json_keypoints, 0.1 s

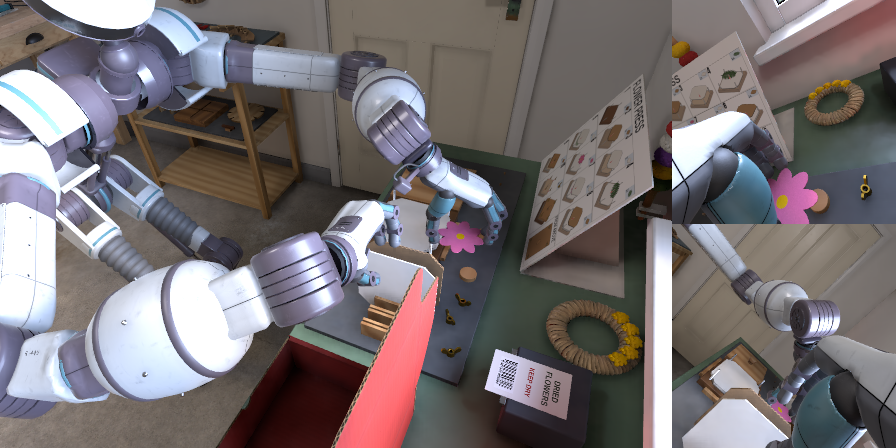R 814 -153 213, 18 42 -89, -9 91 41, 46, tips 21 25 153, 30 91 155, 5 91 154. L 901 54 110, 4 0 -100, -92 -39 -4, 81, tips 21 -7 153, 30 -108 155, 6 -108 154. Base. Camera 1015 -611 740, -38 64 -67, 89 45 -7
{"right": {"points": [792.2, -203.5, 319.5, 817.2, -183.3, 199.3, 811.1, -123.6, 226.0], "thumb": [21.4, 25.1, 153.3], "index": [30.0, 91.1, 154.7], "middle": [5.2, 91.2, 154.4]}, "left": {"points": [895.6, 53.2, 229.5, 854.4, 34.1, 107.6, 947.0, 73.3, 111.7], "thumb": [21.4, -6.9, 153.3], "index": [30.0, -108.0, 154.7], "middle": [5.8, -107.8, 154.1]}, "base": [0.0, 0.0, 0.000]}

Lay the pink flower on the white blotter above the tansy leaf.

{"right": {"points": [792.1, -202.8, 319.8, 817.2, -182.5, 199.7, 811.0, -123.2, 226.1], "thumb": [21.5, 24.9, 153.3], "index": [30.1, 90.9, 154.7], "middle": [5.3, 91.3, 154.3]}, "left": {"points": [852.2, 76.7, 228.9, 811.5, 58.2, 107.4, 900.8, 95.8, 110.4], "thumb": [21.3, -9.2, 153.3], "index": [30.0, -107.4, 154.8], "middle": [5.8, -106.4, 154.0]}, "base": [0.1, -0.1, 0.000]}
